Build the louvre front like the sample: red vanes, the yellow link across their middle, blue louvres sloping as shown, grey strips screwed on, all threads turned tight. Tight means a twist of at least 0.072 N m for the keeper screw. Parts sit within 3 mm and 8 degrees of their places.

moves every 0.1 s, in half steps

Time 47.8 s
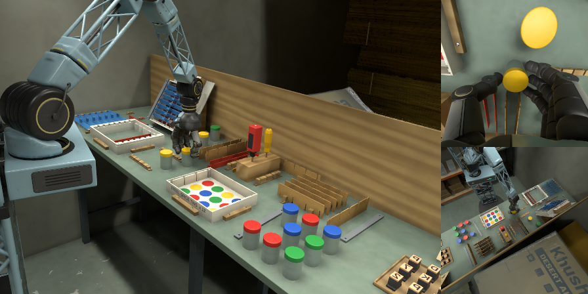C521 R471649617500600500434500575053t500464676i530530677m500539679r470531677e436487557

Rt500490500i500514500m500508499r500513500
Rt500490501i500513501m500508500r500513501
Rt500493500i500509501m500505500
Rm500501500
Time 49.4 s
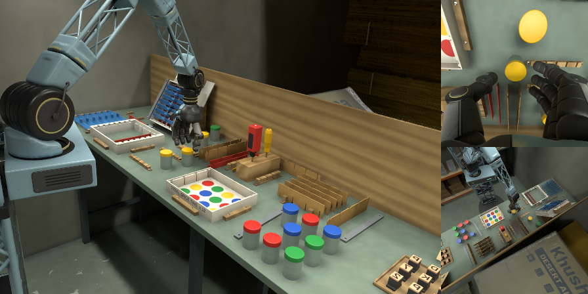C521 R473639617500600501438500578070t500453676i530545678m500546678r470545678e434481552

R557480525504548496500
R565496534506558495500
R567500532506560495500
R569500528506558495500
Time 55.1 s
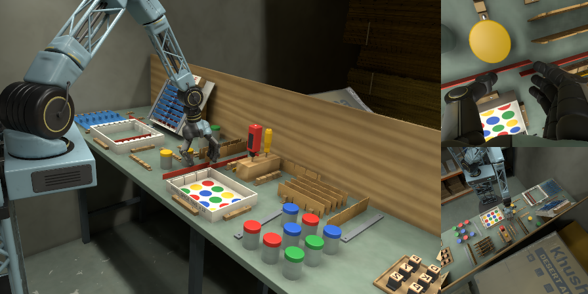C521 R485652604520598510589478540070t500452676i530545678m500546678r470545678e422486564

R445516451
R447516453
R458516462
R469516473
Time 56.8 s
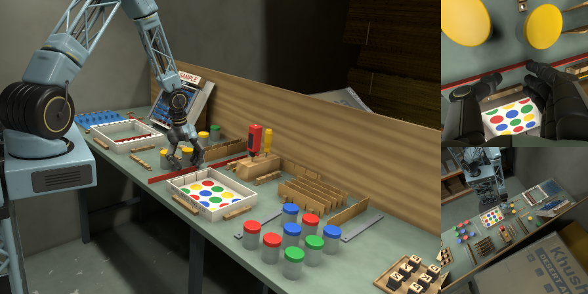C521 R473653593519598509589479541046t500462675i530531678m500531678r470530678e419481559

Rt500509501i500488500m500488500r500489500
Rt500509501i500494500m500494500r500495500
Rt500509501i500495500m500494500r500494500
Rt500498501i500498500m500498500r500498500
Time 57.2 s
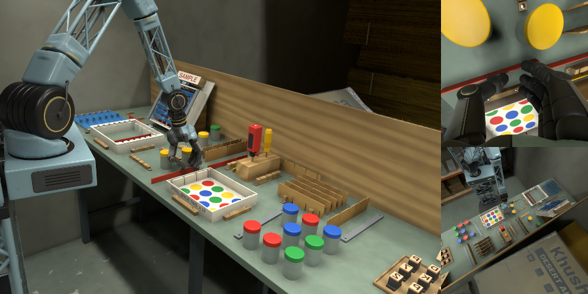C521 R473653593520598509589478541020t500477675i530520678m500520679r470520678e419481559

Rt500499500i500495499m500495499r500496499
Rt500502499i500495498m500495498r500495498
Rt500504499m500495498
Ri500497499m500497499r500496499
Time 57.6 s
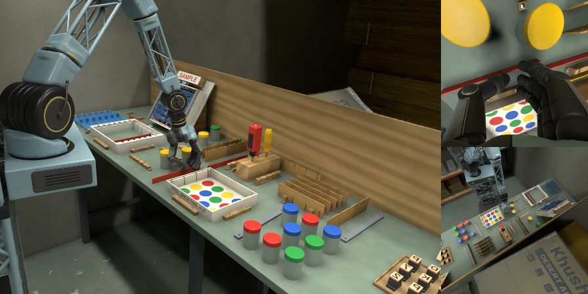C521 R473654593521597509589477540013t500479674i530515677m500515677r470515677e419481559

Rr500498500
hold
Rt500501500
Rt500501500
hold
R500498500500498500500t500501500
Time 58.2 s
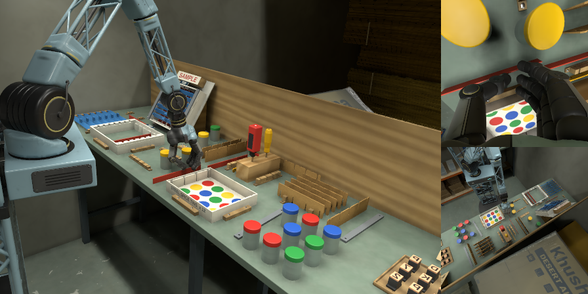C521 R473654593521597510589477540010t500481673i530514677m500514677r470514677e419481560

R498488498500496500500
R498478496500492500500
R491482495498480500500
R487494491496468500500t500497502i500504501m500504501r500504501
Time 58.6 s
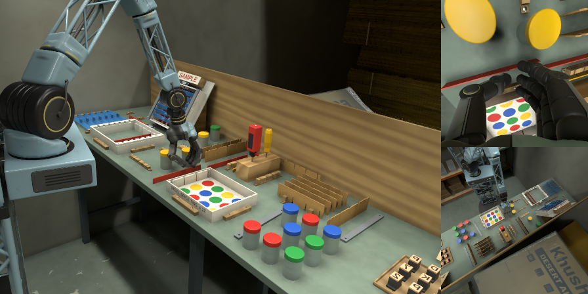C521 R472651592520597511585477547009t500482673i530514677m500514677r470514677e419478556

R485500489496460498500t500496502i500503501m500503501r500503501
R485500487498458498500t500500501i500501501m500501501r500501501
R481500486498456500500t500504499i500498500m500498500r500498500
R483500486496456500500m500497499r500497499
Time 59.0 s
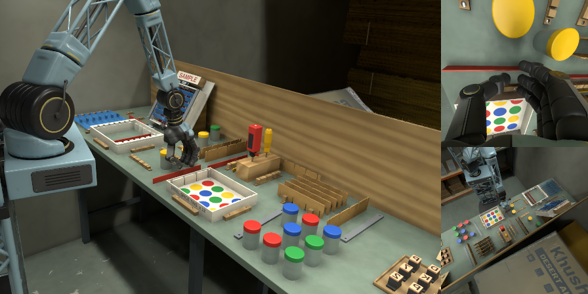C521 R469651590517598514566478572013t500480675i530516677m500516678r470516678e426476550

R485500487496456498500t500499501i500502500m500502500r500502500
R483500488496456500500t500498502i500503501m500503501
R483500488498456500500
R483498488498456500500
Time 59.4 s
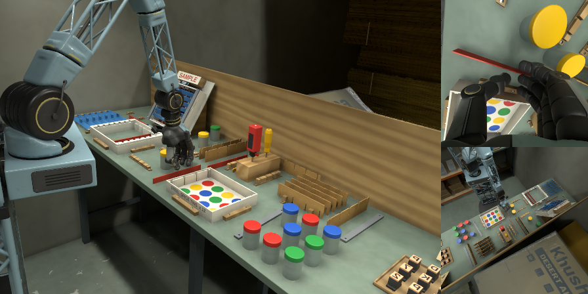C521 R465651587513598516539480590014t500480676i530517678m500517678r470517678e431474545

R481500488496456500500
R483500488494456501500
R485500487494458501500
R485500487494458503500
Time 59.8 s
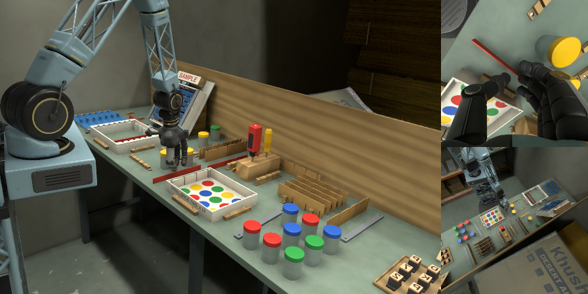C521 R461651585508598516508484598015t500480676i530517678m500518678r470517678e436473540

R483500490494456503500
R483500490494456503500
R483500490494458503500
R483500488494458503500
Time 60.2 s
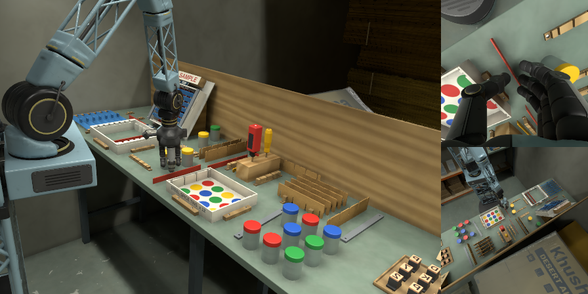C521 R457651582502599513477488596015t500480676i530517678m500518678r470517678e441473536

R485500487494456503500
R483500488494456503500e513502489
R483500490494458503500e509502493
R485500491494464503500e511502493
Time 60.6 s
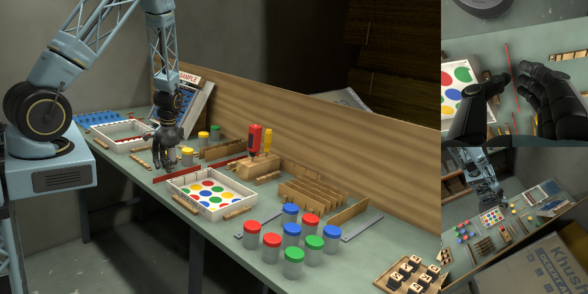C521 R453651580497600509447491584015t500480676i530517678m500518678r470518678e443474533

R491504493496474500500e512506499
R494510497498484500500e509508505
hold
hold
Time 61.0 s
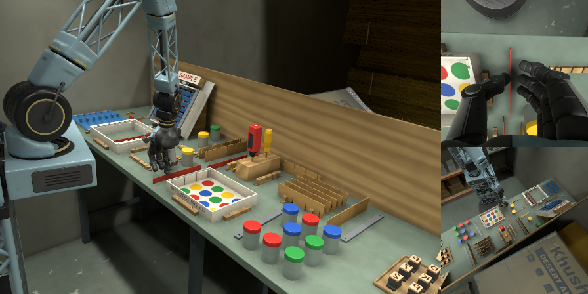C521 R452652579495600506436492577015t500480676i530517678m500518678r470518678e445475534

hold
hold
hold
R515500507500498500500
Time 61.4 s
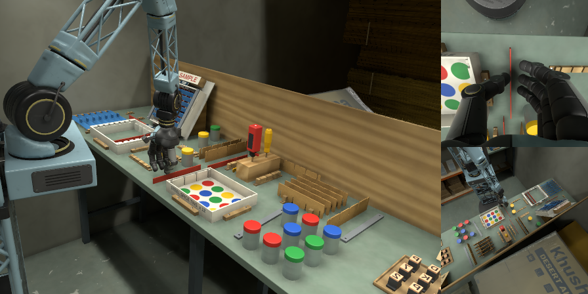C521 R452652579495600506436492577015t500480676i530518678m500518678r470518678e445475534

R527500512500496500500
R531502513500496500500
R527500514500496500500
R517500509500496500500
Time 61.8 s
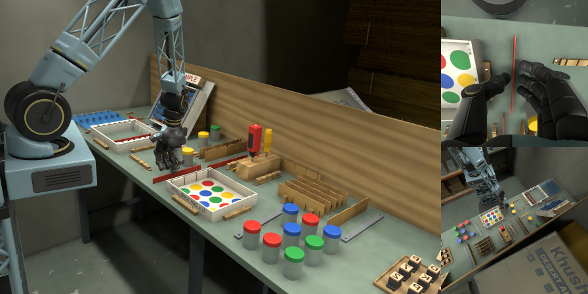C521 R458652582495600506434492575015t500480676i530517678m500518678r470518678e449477533

hold
hold
hold
hold
hold
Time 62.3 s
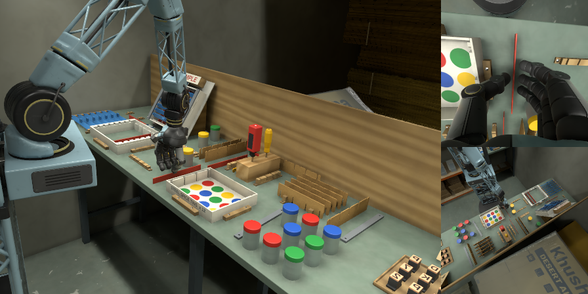C521 R458652582495600506433492574015t500480676i530517678m500518678r470518678e450477533

R496508498
R494516497
R496524498
R498526498
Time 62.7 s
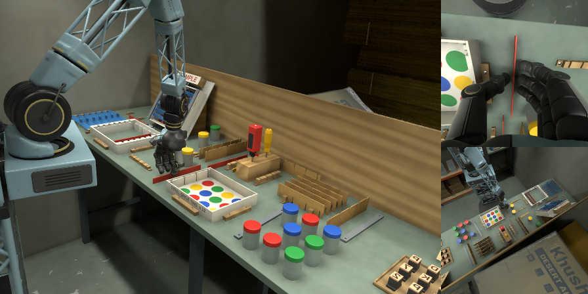C521 R457656582495600506433492574015t500480676i530517678m500518678r470518678e450479535

R498526500
R500520500
R500510500
hold
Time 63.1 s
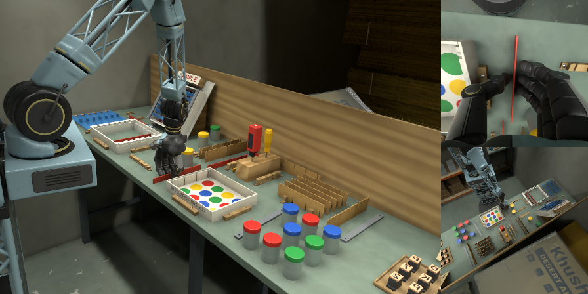C521 R457660582495600506433492574015t500480676i530517678m500518678r470518678e452482538

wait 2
Rt500502500i500498500m500498500r500499501
Rt500505500i500495500m500495500r500496501
Rt500505500r500495500
Rt500505500i500495500m500495500r500494500
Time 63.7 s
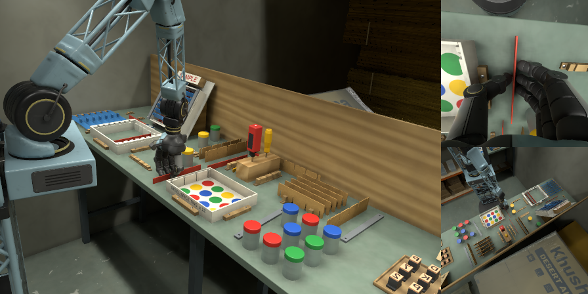C521 R457660582495600506433492574007t500484676i530513678m500514678r470514678e451482538

Rt500505500i500495500m500495500r500494500
Rt500505500i500495500m500495500r500494500
Rt500505500i500495500m500495500r500495500
Rt500503498i500498499m500498499r500498499
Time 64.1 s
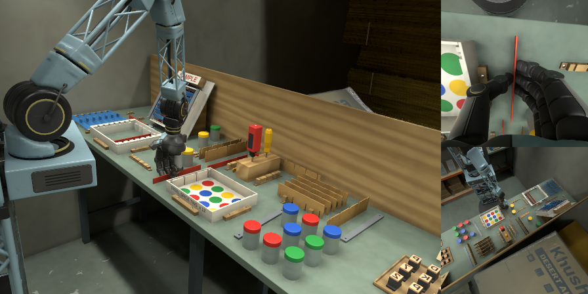C521 R457659582495600506433492574000t500487677i530510679m500510679r470509679e451482538

Rt500508496i500496498m500497498r500496498
Rt500513493i500494496m500494496r500494496
Rm500494497
R500498500t500514494i500493497m500493497r500493497
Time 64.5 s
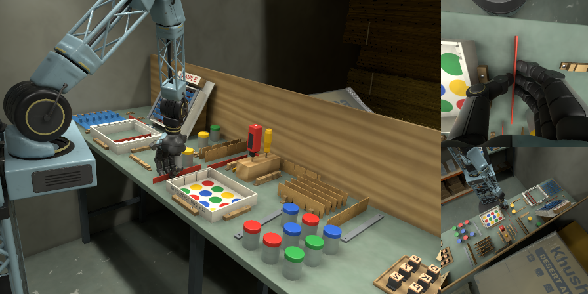C521 R457660581495600506433492574000t500488675i530509678m500509678r470509678e451482538

R500486500
R500468500t500513495
R500444498
R498424502
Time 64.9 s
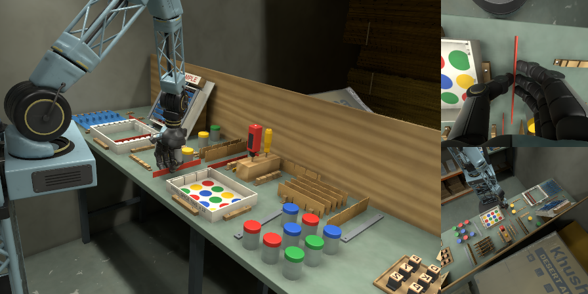C521 R457651582495600506433492574000t500488676i530509678m500509678r470509678e449477533

R487412515
R471414535
R451442559
R437474578498500502500
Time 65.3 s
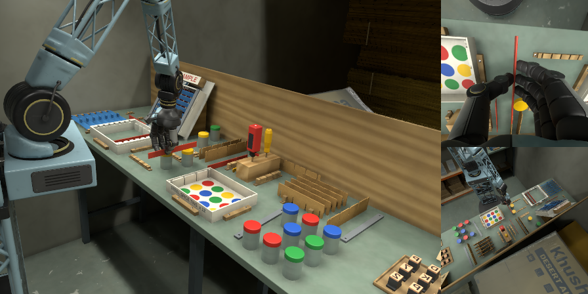C521 R450636591495600506433492574000t500488676i530509678m500509678r470509678e440468527

R430494589
R430500589
R428500587500502502500
R428500587
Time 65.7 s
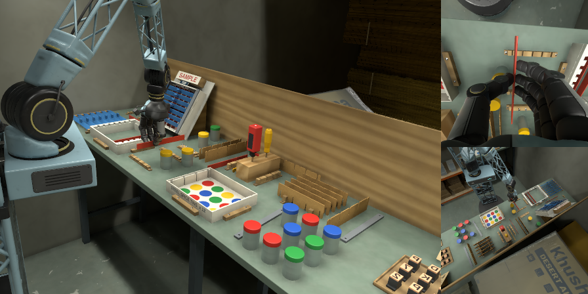C521 R435636610494600505434492575000t500488676i530509678m500509678r470509678e433471538

R430500587500500502500
R430500587
R430498587
R430498587500500502500e461526556
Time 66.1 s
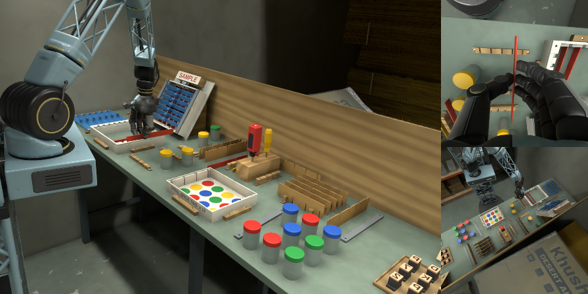C521 R420636628493600504434492575000t500488676i530509678m500509678r470509678e427476550

R430500587e461530556
R430500587
R430500587500500500500
R430498587
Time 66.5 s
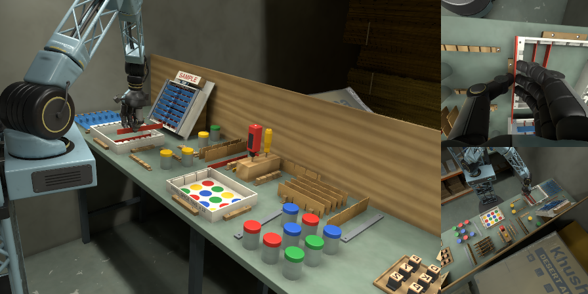C521 R404636647493600503434493575000t500488676i530509678m500509678r470509678e418483562

R430500587500500502500
R430500587
R431498585500500502500
R433500582
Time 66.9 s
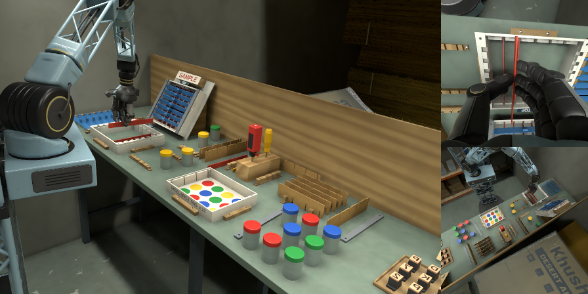C521 R389636666491600502434493575000t500488676i530509678m500509678r470509678e411493573

R444514569
R460528550
R480532524
R495528507
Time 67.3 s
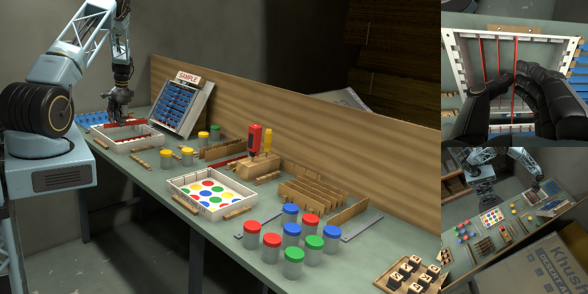C521 R382642675491600502434493575000t500488676i530509678m500509678r470509678e406502581

R500516500
hold
hold
hold
hold
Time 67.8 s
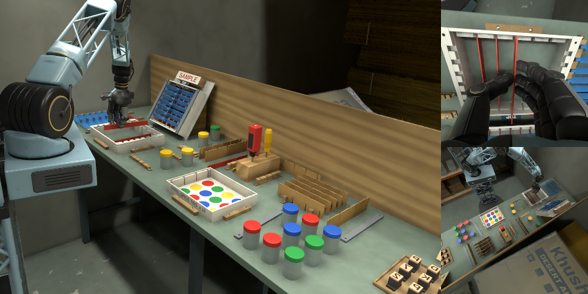C521 R382643675491600503434492575000t500488676i530509678m500509678r470509678e406503582

hold
R500504498498500502500
R498510498498500504500
R500514498
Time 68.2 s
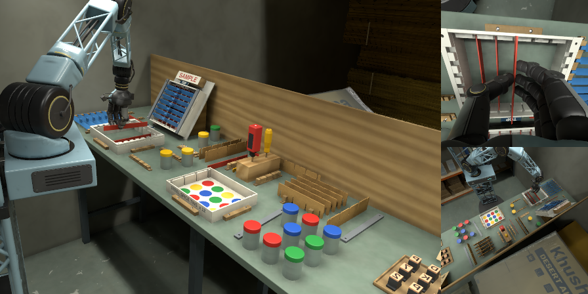C521 R382645674490599502434492575000t500488676i530509678m500509678r470509678e407505583

R502512500
R502510500
R504510502
R502512500
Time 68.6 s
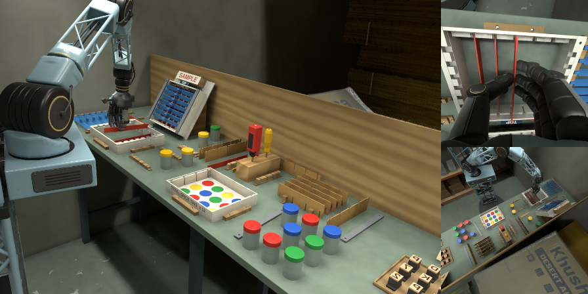C521 R382647675489599502434492575000t500488676i530509678m500509678r470509678e407506584

R500514500
R498518498502500498500
R498522496504500496500
R498530496506500495500
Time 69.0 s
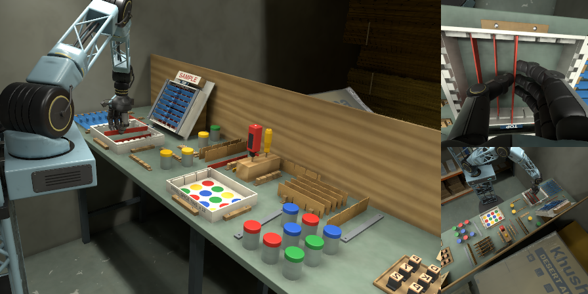C521 R382651674491600503434492575000t500488676i530509678m500509678r470509678e406507585

R498534498504500496500
R498534498
R500528498502500498500
R500516498
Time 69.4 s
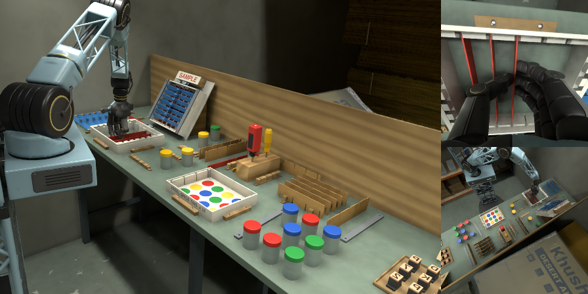C521 R382658674493600505434492575000t500488676i530510678m500509678r470509678e404510587

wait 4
Rt500510496i500494498m500495499r500494498
Rt500503498i500498499m500498499r500498499
Rt500499500i500501500m500500499r500501500
Rm500501500
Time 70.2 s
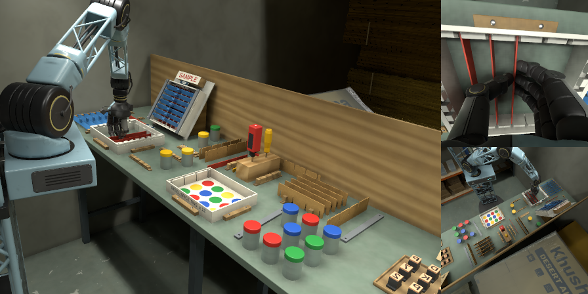C521 R382658674493600505434492575001t500487676i530511678m500511678r470511678e404511587

Rt500499500i500501500m500501500r500501500
Ri500501500m500501500r500501500
Rt500497500i500503500m500503500r500503500
Rt500493500i500506500m500506500r500507500
Ri500506500m500506500
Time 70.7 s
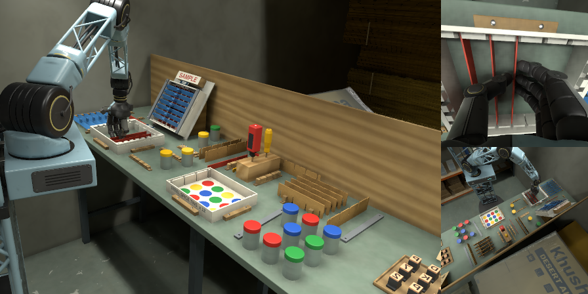C521 R382658674493600505434492575009t500483676i530515678m500515678r470515678e404511587

hold
Rt500498500
hold
hold
R500498500
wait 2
R502496498
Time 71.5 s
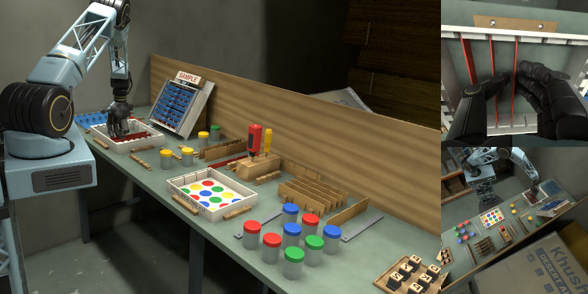C521 R382658674493600505434492575015t500480676i530518678m500518678r470518679e404511587

R502484498
R500468500
R500446500
R504426498
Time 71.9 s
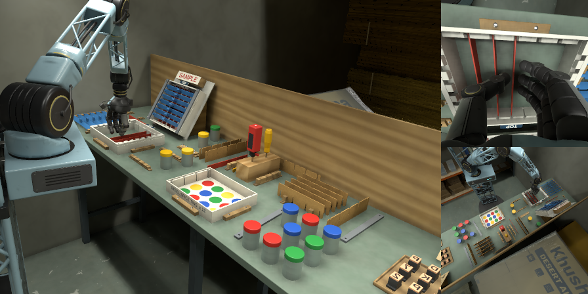C521 R382650674493600505434492575015t500480676i530518678m500518678r470518679e404507584

R525416488
R548420476
R575448463
R592478453
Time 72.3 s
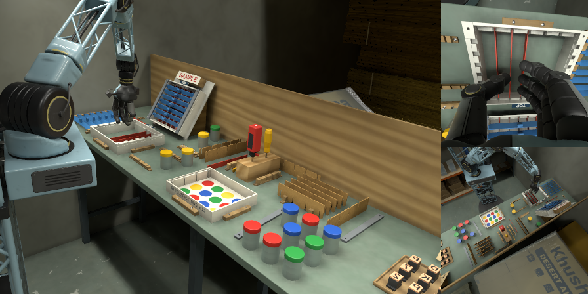C521 R394636668494600506434491575015t500480676i530518678m500518678r470518679e409495576

R600496449
R600500449
R600500449500502500500
R602500451
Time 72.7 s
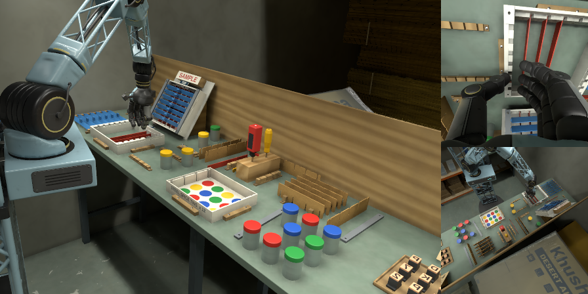C521 R415636658493600506435491575015t500480676i530518678m500518678r470518679e421490568

R602500451500500500500
R602500449500500500500
R602500449
R600498451
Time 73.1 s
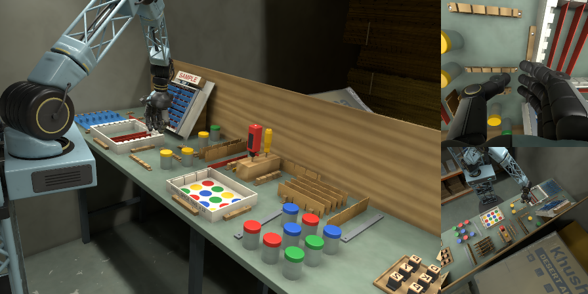C521 R436636647493600506435491575015t500480676i530518678m500518678r470518679e433487559

R600500451500500500500
R600500449502500500500
R602500449
R602500449500502500500
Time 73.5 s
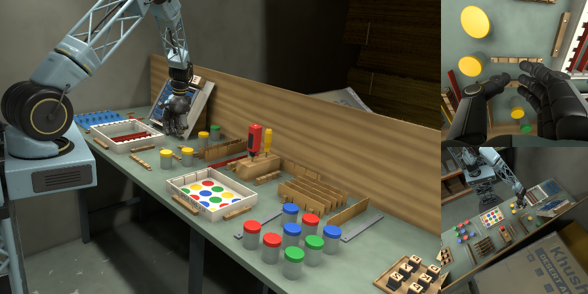C521 R458636636493599508435490575015t500480676i530518678m500518678r470518679e444486550

R600500449
R600500449
R600498449
R600500451502500500500e541506462
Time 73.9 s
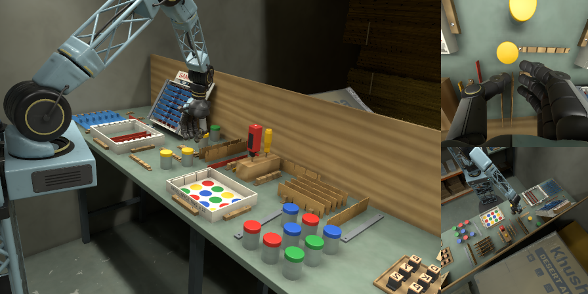C521 R479636625493599508435489576015t500480676i530518678m500518678r470518679e455487541

R600500451
R600502451
R594518451
R583538458500502500500
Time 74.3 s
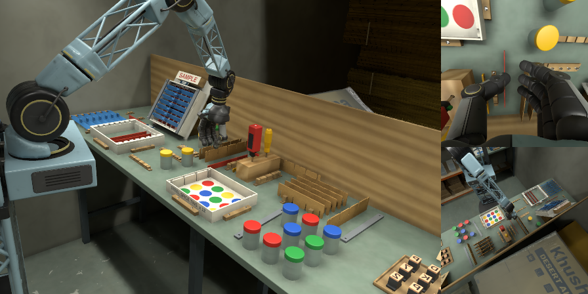C521 R500638615492599508435489575015t500480676i530518678m500518678r470518679e464490534

R550558475
R519570490
R502558500
R498538502
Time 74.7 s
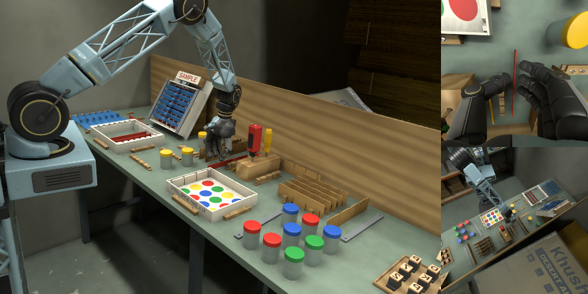C521 R504651613492599508436489576015t500480676i530518678m500518678r470518679e471499535

R500516500
hold
hold
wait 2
R494510503
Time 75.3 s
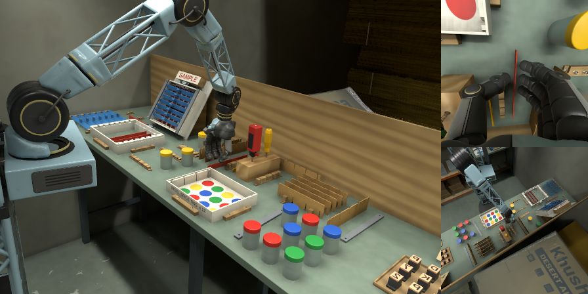C521 R504652613493599508436489576015t500480676i530518678m500518678r470518679e472500536

R488520505
R490528503
R496528500
R500526500
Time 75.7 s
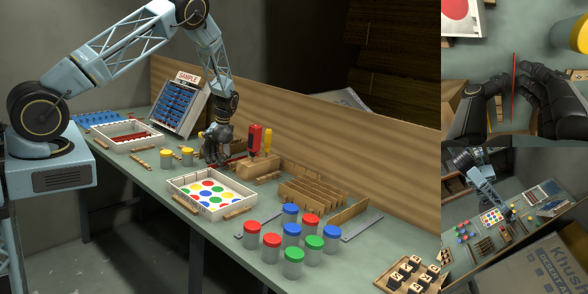C521 R502657613493599508436489576015t500480676i530518678m500518678r470518679e472503538

R500520502502500498500
R498512500
R498504498
hold
